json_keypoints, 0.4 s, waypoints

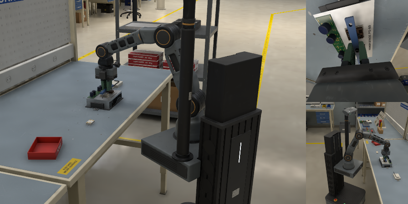R 472 176 82, -1 -1 -100, -85 -53 1, 14. Base. Camera -1056 1195 700, 71 -61 -35, -65 -76 1
{"arm": {"points": [472.6, 177.4, 202.4, 486.2, 185.0, 82.2, 457.6, 167.2, 82.6]}, "base": [0.0, 0.0, 0.000]}

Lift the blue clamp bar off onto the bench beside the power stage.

{"arm": {"points": [463.1, 171.2, 227.1, 471.0, 175.3, 107.0, 454.0, 164.7, 107.2]}}
